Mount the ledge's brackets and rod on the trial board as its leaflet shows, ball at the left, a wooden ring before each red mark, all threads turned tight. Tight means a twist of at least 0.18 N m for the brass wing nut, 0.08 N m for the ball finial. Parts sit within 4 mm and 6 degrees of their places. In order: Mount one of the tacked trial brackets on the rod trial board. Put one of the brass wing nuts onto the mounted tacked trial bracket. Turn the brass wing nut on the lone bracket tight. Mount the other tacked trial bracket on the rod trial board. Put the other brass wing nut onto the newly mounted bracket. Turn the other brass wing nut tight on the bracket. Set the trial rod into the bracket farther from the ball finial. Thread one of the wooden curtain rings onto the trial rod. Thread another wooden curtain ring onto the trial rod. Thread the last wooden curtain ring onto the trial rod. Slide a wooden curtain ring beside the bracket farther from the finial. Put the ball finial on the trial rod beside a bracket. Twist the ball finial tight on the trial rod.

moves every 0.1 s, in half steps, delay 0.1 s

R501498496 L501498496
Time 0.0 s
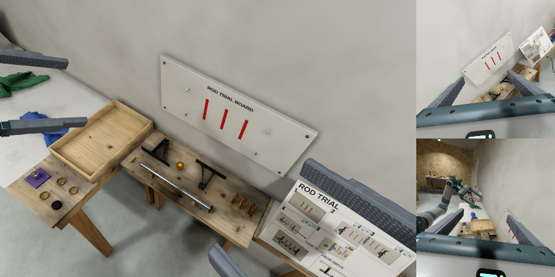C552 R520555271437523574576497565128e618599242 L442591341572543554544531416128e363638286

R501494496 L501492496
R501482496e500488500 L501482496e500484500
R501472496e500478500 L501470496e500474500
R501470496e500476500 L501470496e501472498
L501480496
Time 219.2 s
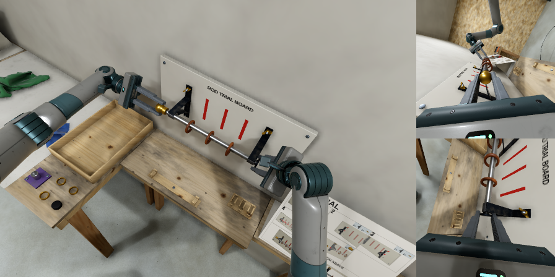C552 R561661350488578561546450574033e574662243 L478659399585500448478591465034e385653357

L501496496623500424500e527514496
L501498496623500424500
L501498496623500424500
L501498496623500424500
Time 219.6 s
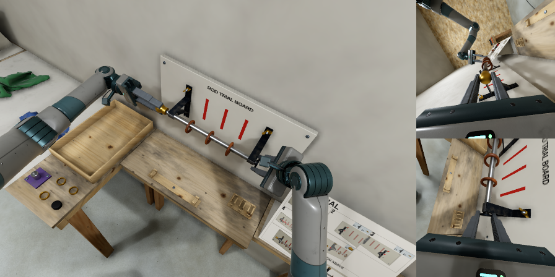C552 R561661350488578561546450574033e574662243 L479659399585500448520593532034e388656356

L501498496623500424500
L501496496623500424500e526508500
L501498496623500424500
L501498496623500424500
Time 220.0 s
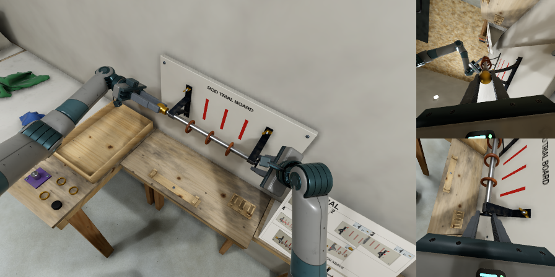C552 R561661350488578561546450574033e574662243 L479659399585500448549537579034e391659354

L501498496623500424500
L501498496621500425500
L501498496623500427500e523502500
L501498496624500425500
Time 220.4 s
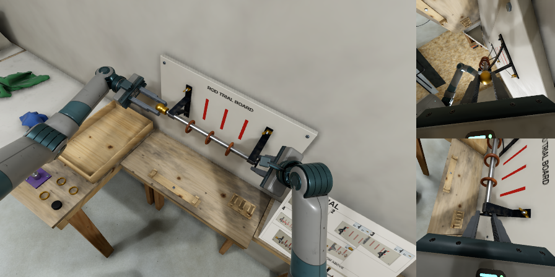C552 R561661350488578561546450574033e574662243 L479659399585499447548459578034e394660353

L501498496624500425500
L501498496601500438500
L501498496565500460500
hold
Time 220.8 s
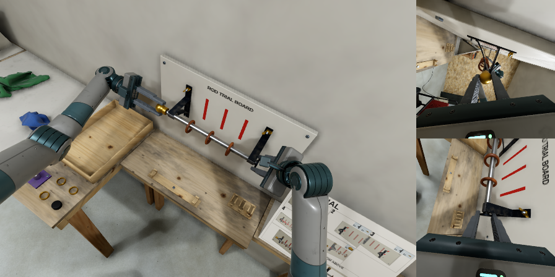C552 R561661350488578561546450574033e574662243 L479659399585500447520408534034e397662353

hold
hold
hold
L501496496502500501510
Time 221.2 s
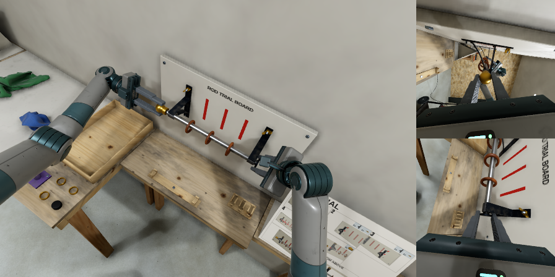C552 R561661350488578561546450574033e574662243 L479659399585500447516405526034e398662352

L501496496500500500509
L501496496
L501498496500500500500
L501498496495500503500
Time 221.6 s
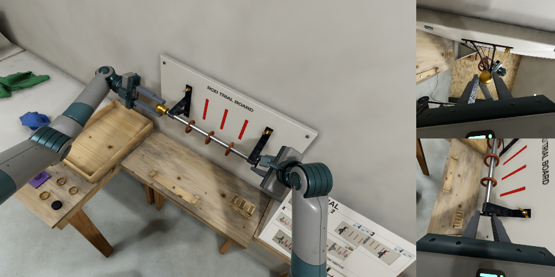C552 R561661350488578561546450574033e574662243 L479659399585500447516405526043e398662352

L501498496463500524500
L500496497425500545500e492488509
L500496497397500564500
L500496497384500571500
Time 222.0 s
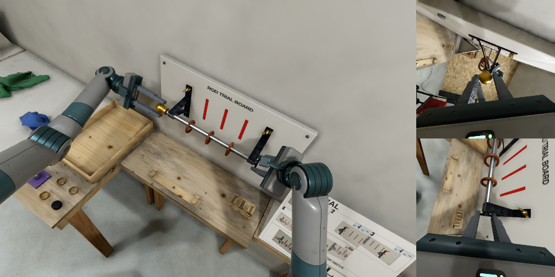C552 R561661350488578561546450574033e574662243 L479659399585500447529417547043e397662353

L501498496379500575500
L501498496377500576500
L501498496377500576500e486484512
L500496497379500575500
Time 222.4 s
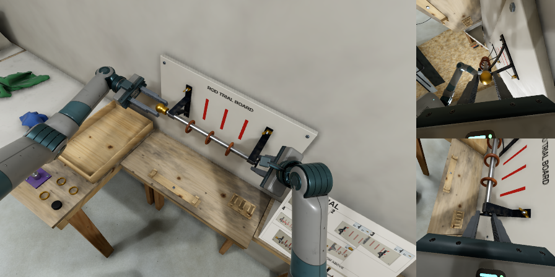C552 R561661350488578561546450574033e574662243 L479659399585500447552481583043e394660353

L501498496379500575500
L500498497377500576500
L501498496377500576500e487482513
L501498496377500576500
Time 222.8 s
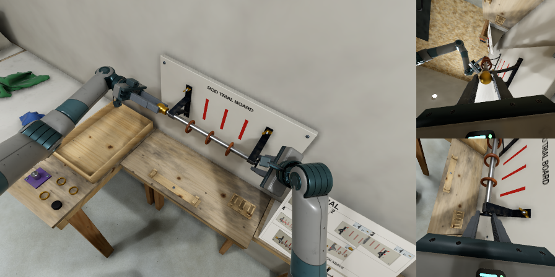C552 R561661350488578561546450574033e574662243 L479659399585500447543557570043e391659354

L500498497379500575500
L500496497379500575500
L501496498377500576500e490476512
L501496498377500576500
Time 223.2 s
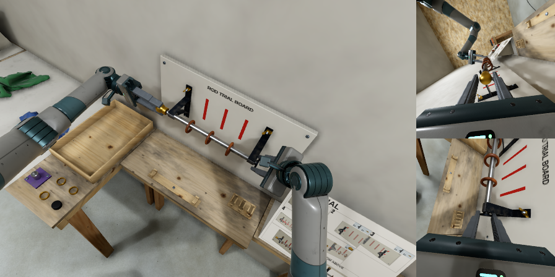C552 R561661350488578561546450574033e574662243 L479659399585500447508599513043e388656356

L501498496377500576500
L501498496377498576500
L501498496377498576500e488478511
L501498496379500575500
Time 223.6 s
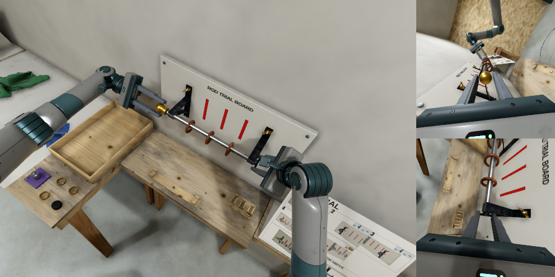C552 R561661350488578561546450574033e574662243 L479659399585501447468579449043e385653357

L500498497377500573500
L500498497379500575500
L501496496377500576500e494474511
L501496496377500576500
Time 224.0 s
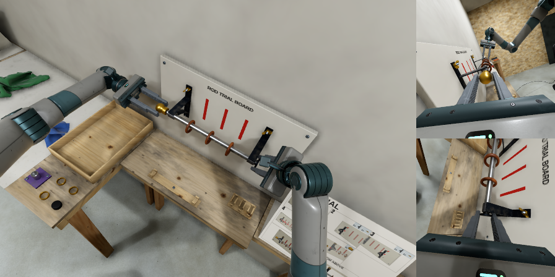C552 R561661350488578561546450574033e574662243 L479659399585500447447511416043e383650359

L499498494377500576500
L501498496384500571500
L500498497416500553500
L500498497
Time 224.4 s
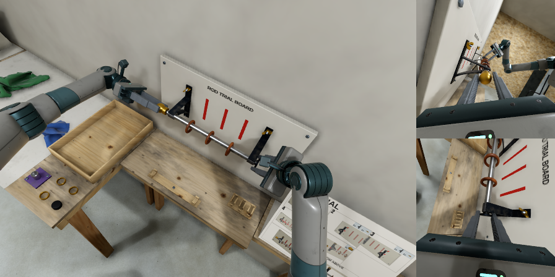C552 R561661350488578561546450574033e574662243 L479659399585500447458438434043e381646360

hold
L501496496495498503481
hold
hold
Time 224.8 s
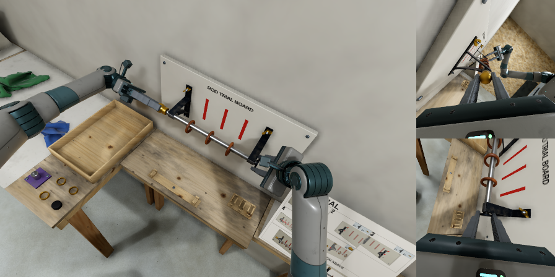C552 R561661350488578561546450574033e574662243 L479659399585500447465426443034e381645361

hold
L501498496507500495500
L501498496539500477500e512502502
L501498496576500453500
L501498496605500436500
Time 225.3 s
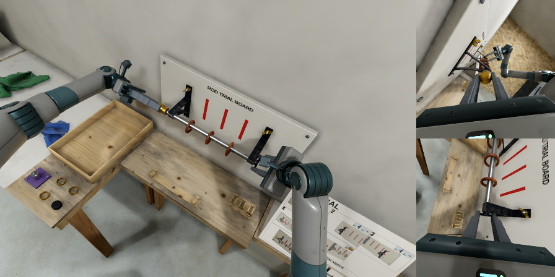C552 R561661350488578561546450574033e574662243 L479659399585500447462430439034e380645360

L501498496617500427500
L501496496620500427500e519520495
L501496496621500425500
L501496496623500424500
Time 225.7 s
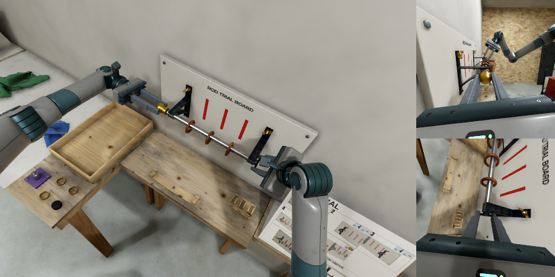C552 R561661350488578561546450574033e574662243 L479659399585501447447494415034e382648359

L501496496623500424500
L501496496623500424500e524518496
L501498496623500424500
L501496496623500424500
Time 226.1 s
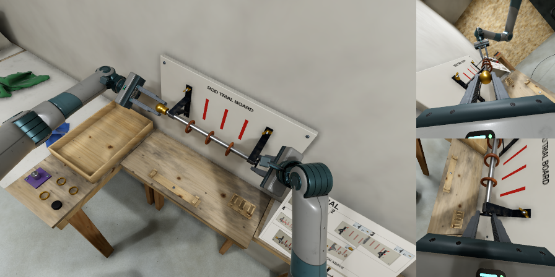C552 R561661350488578561546450574033e574662243 L479659399585500448461568438034e384652357

L501496496623500424500
L501496496623500424500
L501496496623500424500e525512497
L501496496623500424500
